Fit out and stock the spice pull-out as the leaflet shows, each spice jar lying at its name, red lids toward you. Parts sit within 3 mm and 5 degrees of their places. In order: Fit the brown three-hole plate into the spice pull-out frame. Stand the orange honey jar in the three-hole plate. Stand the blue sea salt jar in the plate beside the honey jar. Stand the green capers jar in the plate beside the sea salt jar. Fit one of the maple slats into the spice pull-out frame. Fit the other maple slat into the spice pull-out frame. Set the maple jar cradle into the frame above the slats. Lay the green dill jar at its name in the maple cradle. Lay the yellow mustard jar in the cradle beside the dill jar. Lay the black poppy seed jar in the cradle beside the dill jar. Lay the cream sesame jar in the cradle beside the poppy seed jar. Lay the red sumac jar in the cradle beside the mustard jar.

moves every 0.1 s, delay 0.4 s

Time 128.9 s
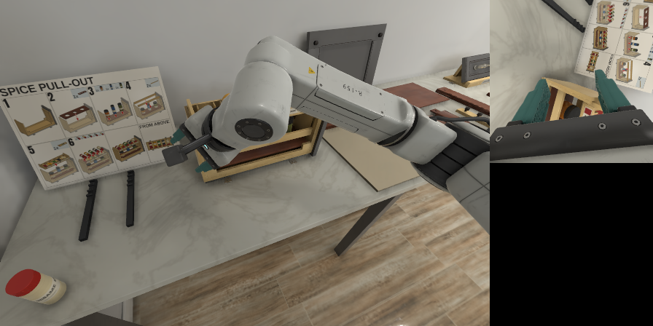C546 R471576327440571537443430543068e588556306 E480546

R452517454475514504500
R453518454476513502500
R452517454478513501500
R453517455479512500500e448515482
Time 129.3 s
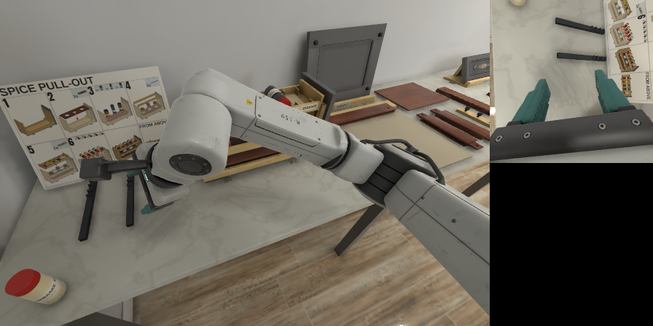C546 R450584307437575520464448577068e567568307 E480546

R455520459482511499500
R459523467485510499500
R469521480489507499500
R481518492493504499500
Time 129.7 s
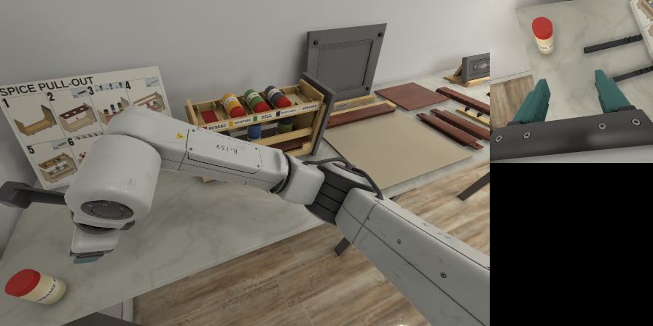C546 R430591287438578506482478596068e544575302 E480546

R491510499497502500500
hold
R500500501
R501500501
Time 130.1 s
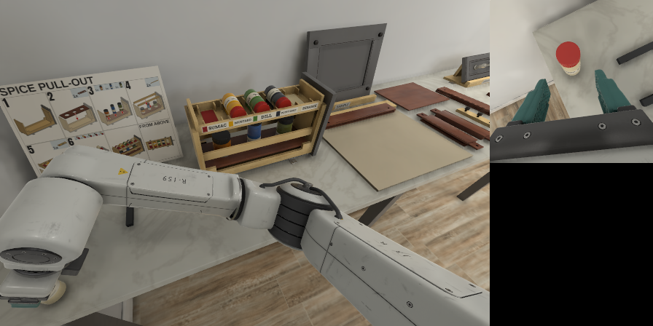C546 R414600276440580497494499600068e527579295 E480546

hold
hold
R493509500
R485519499
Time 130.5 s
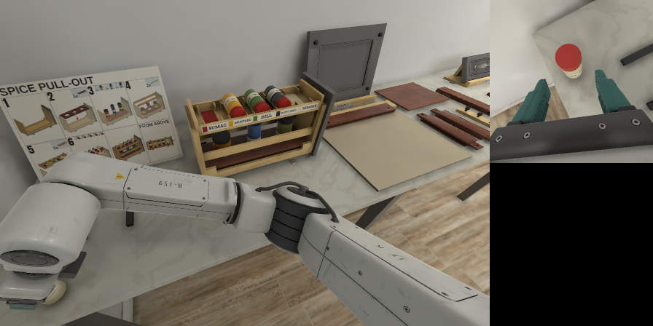C546 R413602276440580497495500600068e526580293 E480546

R481526499
R480527499
R484522499
R489515499
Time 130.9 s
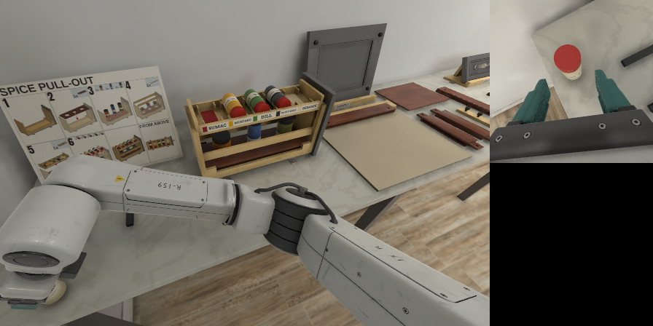C546 R411605276440580497495500600068e525580293 E480546

R494507500
R498502500
hold
R501499500500500500463
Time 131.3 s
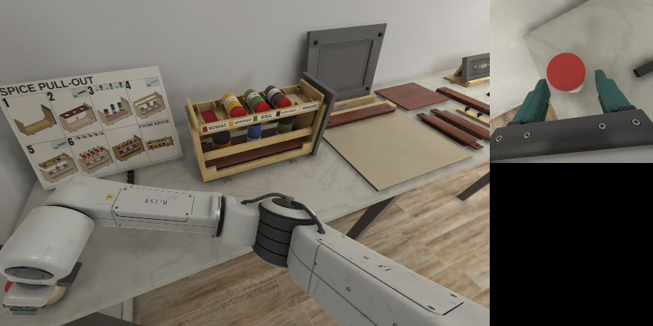C546 R404615275440580497495500600068e520582289 E480546

hold
hold
hold
hold
hold
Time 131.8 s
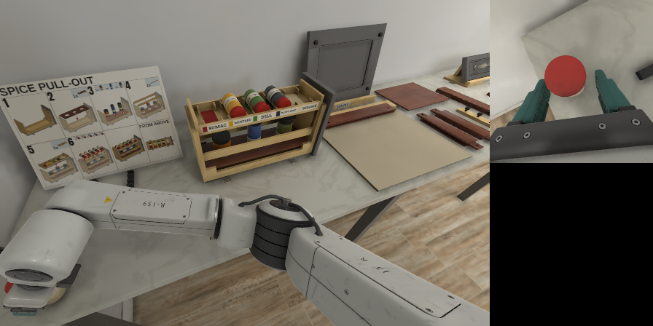C546 R403616275440580497495500600068e519582288 E480546

hold
hold
hold
hold
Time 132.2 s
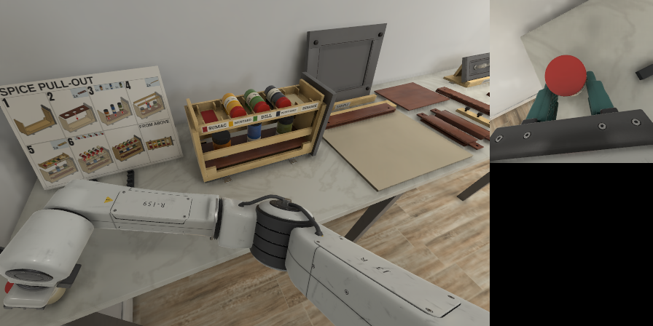C546 R403616275440580497495500600042e519582288 E480546

R501490501501500500500
R503479502502499500500
R510468507505497501500
R519463514509494501500
R532466523512493501500e526490519
R542473529513492500500
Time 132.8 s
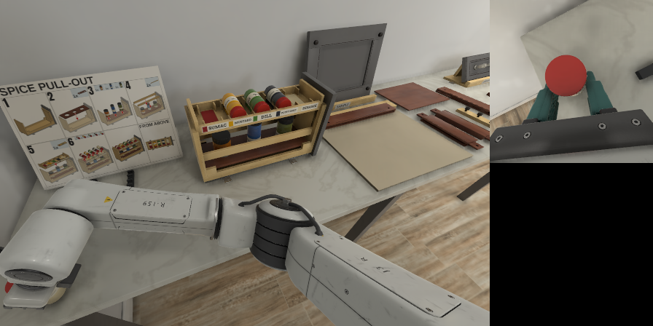C546 R403615275440580497495499600041e519582289 E480546

R547478532513491500500
R547479533514491499500
R547479533516490498500
R548478534517490498500
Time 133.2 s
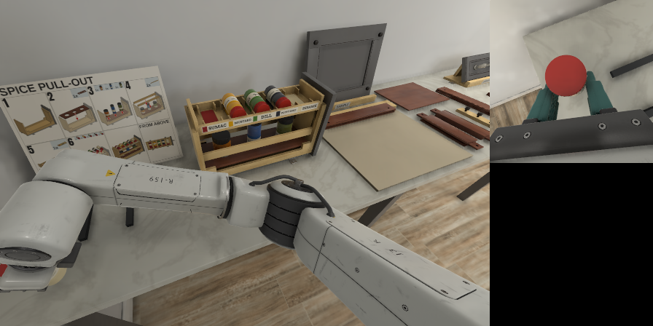C546 R411601281439579503488487598041e525577295 E480546

R548479534517490497500e546486512
R548479534518490496500
R548479534519489495500
R548479534519489495500
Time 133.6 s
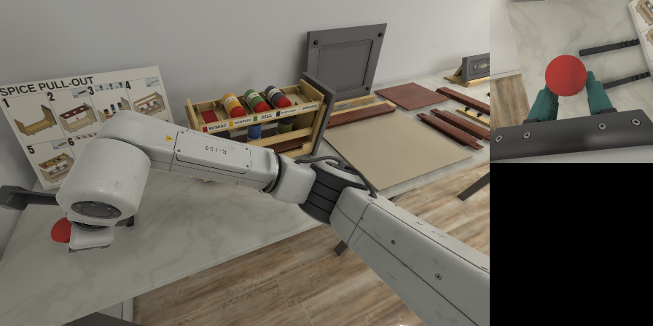C546 R431592295439578511475467591041e544573303 E480546

R548479534519489494500
R548479534519489492500e545479499
R548479534519490491500
R548479533519490491500
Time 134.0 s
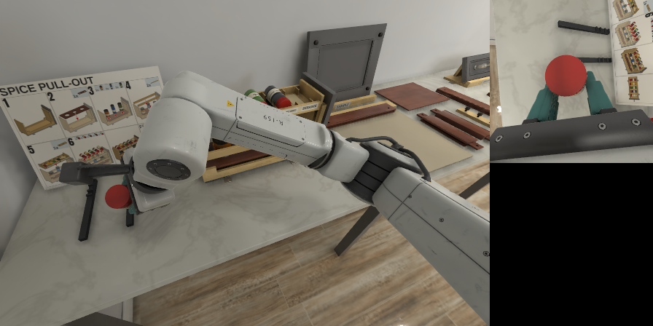C546 R451583309440577523460447575041e564565308 E480546

R549479533520490490500
R549479533519489489500
R549479534519490487500
R549479534518491486500e537478485
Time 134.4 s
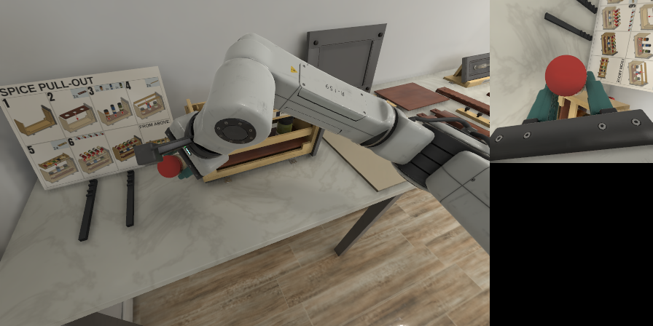C546 R471575324444575535443434550041e583556308 E480546

R548480534517491486500
R548480534517491485500
R549480535517491484500
R549481535516491484500
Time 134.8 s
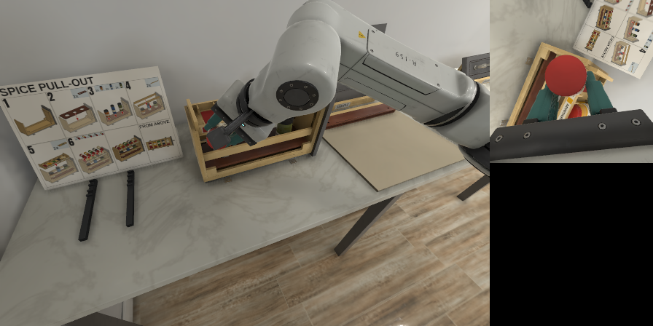C546 R492566338449572547427435521041e602545303 E480546

R549482536514492484500
R548483536514493484500e518487485
R547485538513493483500e514489487
R545488540512493483500e510491490
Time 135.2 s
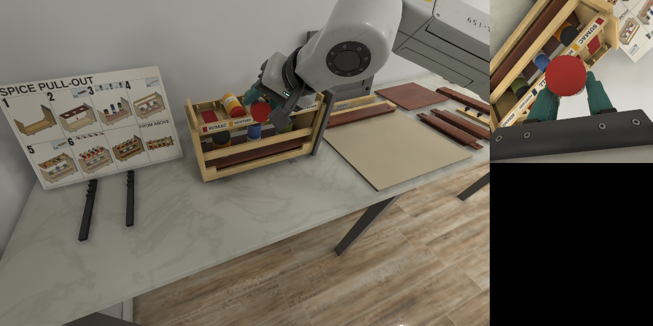C546 R513558353458569559413451495041e615536295 E480546

R537497544511494483500
R527508547511495484500
R511523542509495485500
R499535533507496486500
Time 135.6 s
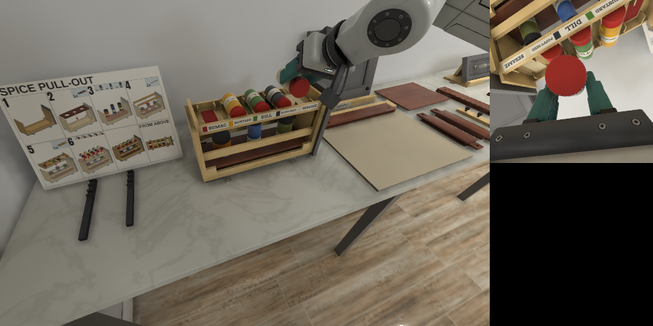C546 R533551368466565568406475477041e623530288 E480546

R493534521505497490500
R494524511504498494500
R497512504502499497500
R497505500
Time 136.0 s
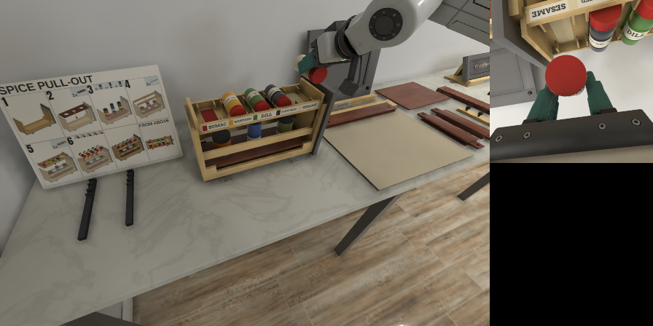C546 R545553387475562575405502468041e622528290 E480546

hold
hold
hold
hold
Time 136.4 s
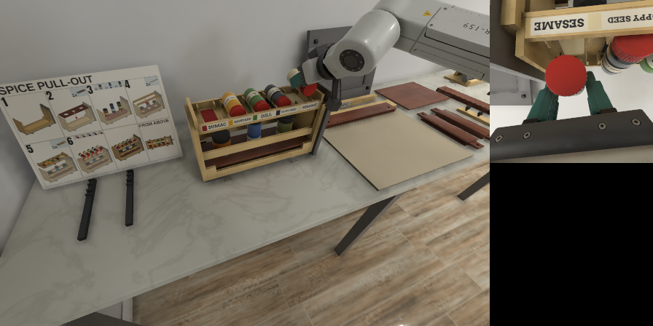C546 R544564394480560577407514465041e618532293 E480546

R500503500
R500507501
R500511501
R500513500
R500513499
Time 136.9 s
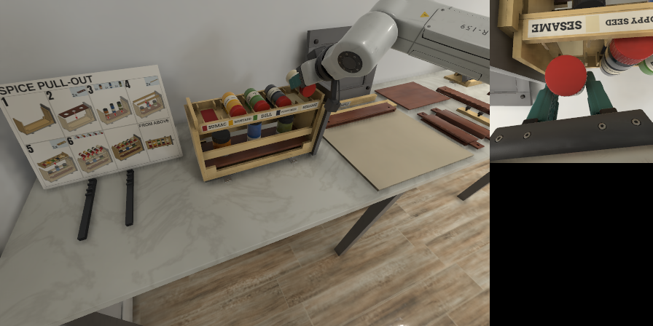C546 R543564393480560577407514465041e618532294 E480546

R500511499
R500508500
R500505500
hold
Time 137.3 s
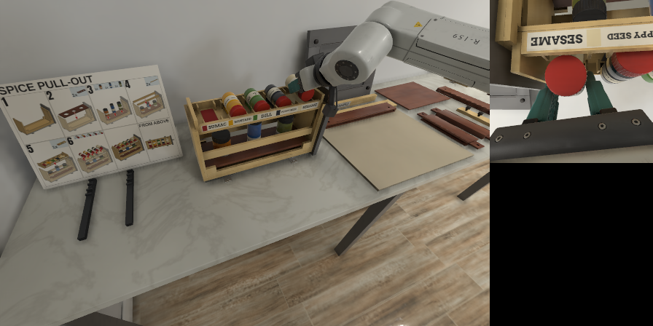C546 R543569394480560577407514465041e617534294 E480546

hold
R500500500500500500510
R500500500500500500506
hold
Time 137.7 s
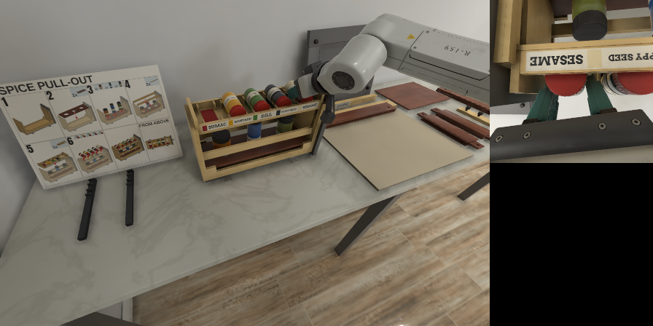C546 R543573394480560577407514465041e617536294 E480546

hold
hold
hold
hold
hold
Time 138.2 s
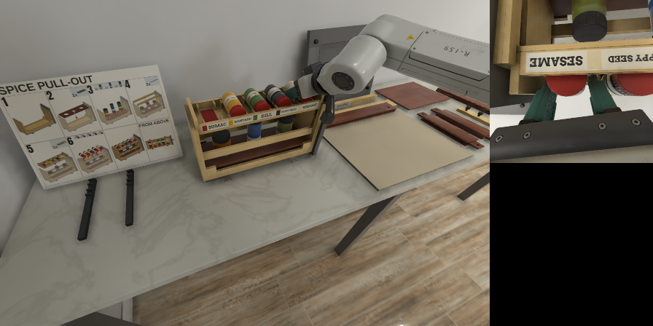C546 R543573394480560577407514465051e617536294 E480546

hold
R501491496e504498497
R502481492e505494496
R503472492
R502468494
R501459496
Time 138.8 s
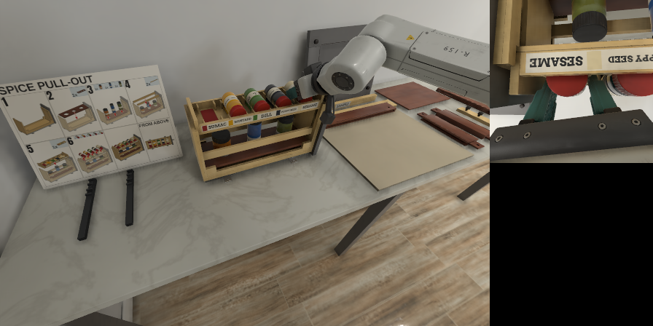C546 R543573394480560577407514465047e617536294 E480546

R500452498
R500448500
R500449500
R500451500e495477500
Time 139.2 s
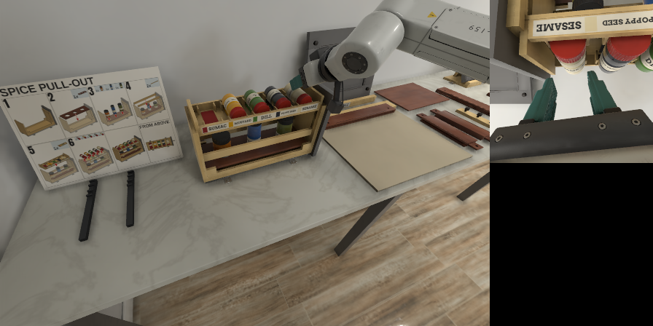C546 R544562391480560577407514465047e619533292 E480546

R499455500
R500466500
R500477500
R500489500
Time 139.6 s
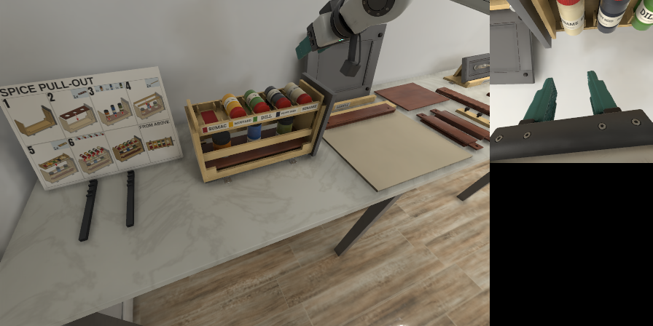C546 R544540390480560577407514465047e618520292 E480546

hold
hold
hold
hold
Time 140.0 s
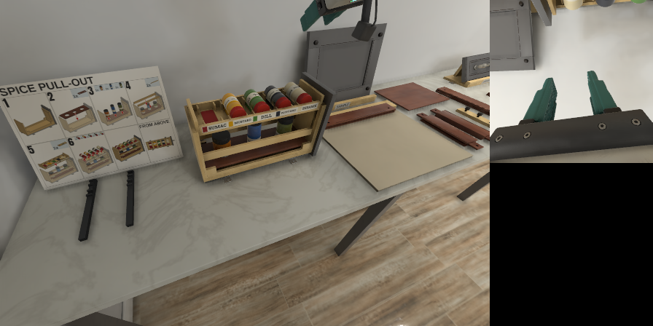C546 R544527390480560577407514465047e616513292 E480546

hold
R501500500
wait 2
R500500500
hold
B500499500
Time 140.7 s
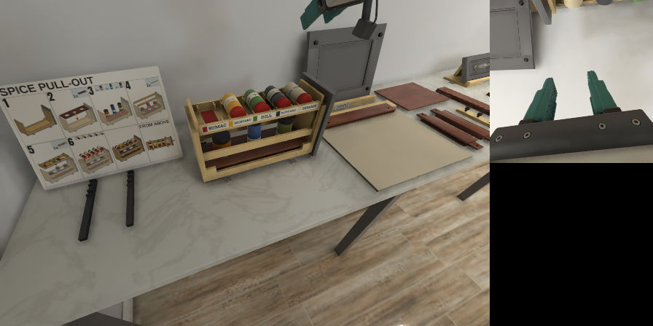C546 R544527390480560577407514465047e616512292 E480546

B503496500
B508492500
B515486500
B520480500
B525475500
B530471500
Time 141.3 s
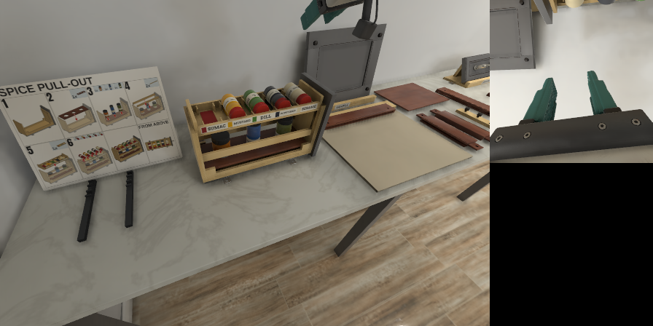C546 R544527391480560577407514465047e616512292 E480546

B533468500
B535466500
B537464501
B538463501
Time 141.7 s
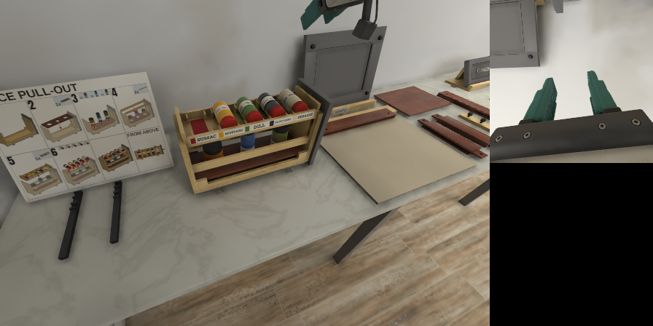C546 R544527391480560577407514465047e615512290 E480546

B538463500
B536465500
B533468500
B529471500
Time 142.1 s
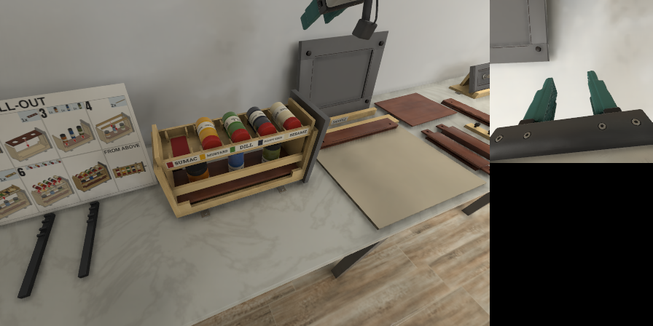C546 R544527391480560577407514465047e615512289 E480546

B525475500
B521480500
B515486500
B509492500
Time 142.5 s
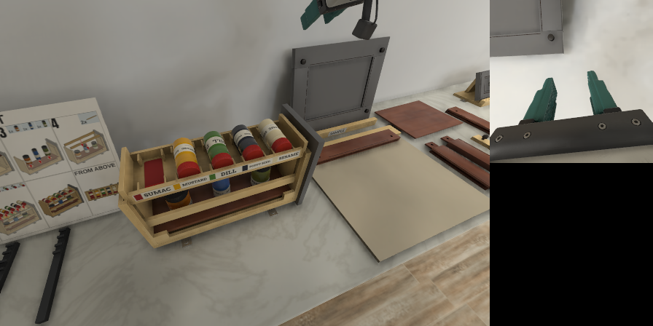C546 R544527391480560577407514465047e615512290 E480546

hold
hold
hold
hold
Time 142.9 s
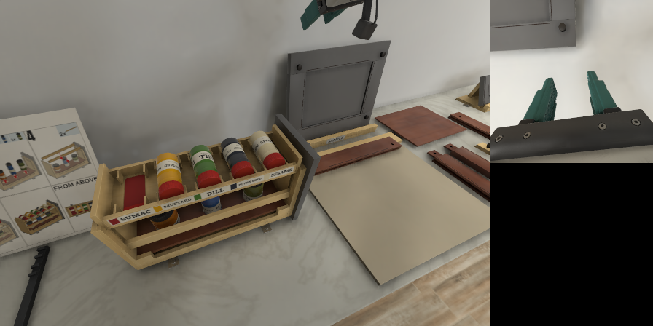C546 R544527391480560577407514465047e616512291 E480546

hold
R489503495497502504500
R476506489494505510521
R461506483490509517500
R452504479486512522500
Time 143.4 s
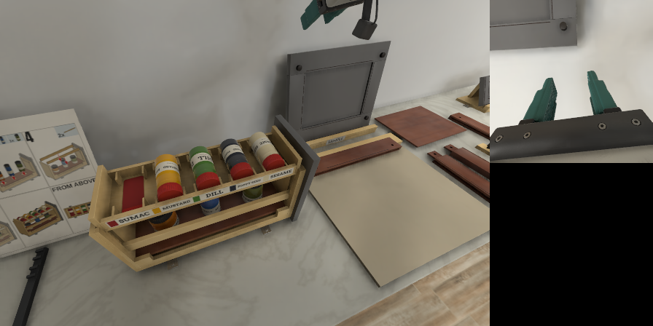C546 R544527391480560577407514465047e616512292 E480546

R448508476483514524500
R449514476481516524500
R451517478480517523500
R452516478480518521500e471511517
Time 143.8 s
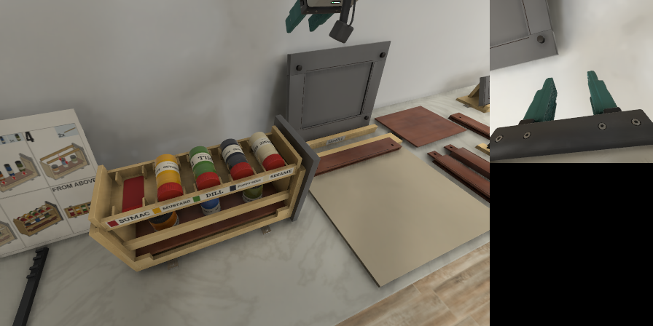C546 R532529385476564573404493474047e613513295 E480546

R455516479480519520500
R455517479479519519500
R456517479478520518500
R457516479478521516500
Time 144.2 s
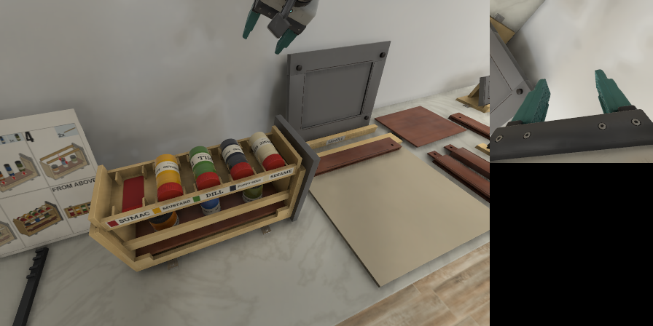C546 R511535376468573560410457503068e602515302 E480546

R457516479479522514500
R457517480478523513500
R456518479478523512500
R455517479478524510500
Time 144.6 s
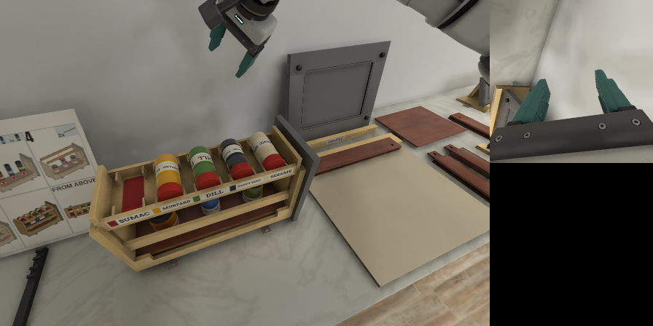C546 R492542367463580547431443543068e588519308 E480546

R453518478479525508500e455511505
R452519477479526507500
R450520476479526506500
R448521475480526504500
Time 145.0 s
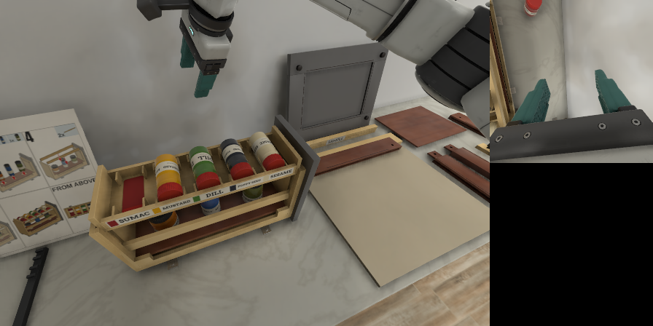C546 R473550358461586532461453579068e573523313 E480546

R451526477482525502500
R458529480485522501500
R476528488489516501500
R491524495494510501500
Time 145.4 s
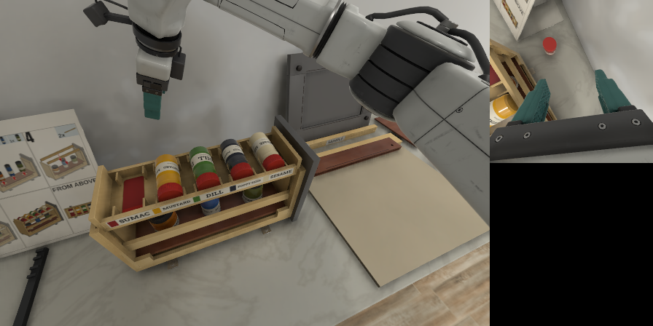C546 R452558348462591519499479598068e553527314 E480546

R500513500498505500500
hold
R500499500500500500500
hold
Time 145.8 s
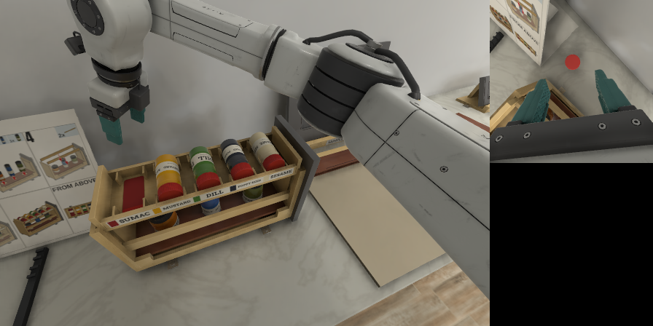C546 R438570342466593511527499596068e536531311 E480546

hold
Re502493501
hold
hold
